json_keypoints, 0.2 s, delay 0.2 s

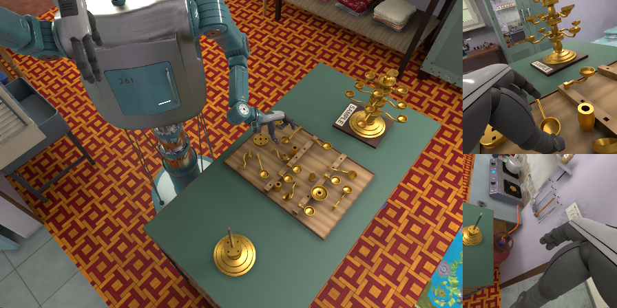R 287 -30 1455, 0 0 -100, 100 0 0, 96, tips 15 -12 123, 21 106 124, 4 106 125. L 179 462 892, 33 40 -85, 51 -84 -20, 48, tips 15 -4 125, 15 -90 126, 7 -43 75. Base. Camera 909 209 1939, -54 3 -84, 15 99 -7
{"right": {"points": [286.8, -30.0, 1574.8, 228.8, -30.1, 1454.8, 344.8, -30.0, 1454.8], "thumb": [15.0, -12.0, 123.1], "index": [21.2, 105.6, 124.2], "middle": [4.0, 106.3, 125.3]}, "left": {"points": [139.3, 413.9, 994.2, 196.6, 434.1, 885.4, 162.1, 490.7, 898.7], "thumb": [14.9, -4.0, 124.5], "index": [14.7, -89.8, 125.6], "middle": [6.5, -43.4, 74.5]}, "base": [0.0, 0.0, 0.000]}

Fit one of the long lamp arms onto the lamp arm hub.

{"right": {"points": [286.8, -30.1, 1574.9, 228.8, -30.2, 1454.9, 344.8, -30.1, 1454.9]}, "left": {"points": [140.5, 413.7, 984.1, 196.7, 436.0, 875.7, 164.2, 488.8, 888.2], "thumb": [14.9, -8.0, 124.5], "index": [14.7, -86.8, 125.6], "middle": [6.6, -43.4, 74.6]}}
